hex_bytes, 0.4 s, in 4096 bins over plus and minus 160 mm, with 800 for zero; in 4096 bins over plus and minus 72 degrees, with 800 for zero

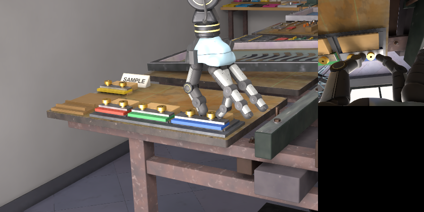R 105 373 1230, 2 100 -2, 74 -2 -68, 27, tips 0 -26 176, 30 125 157, 0 24 178, -30 124 157. Base. Camera 431, -2 28 96, 100 6 0

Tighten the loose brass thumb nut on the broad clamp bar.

8047FD7F97FA81F326D23800800800800800800800800800800800800800800800
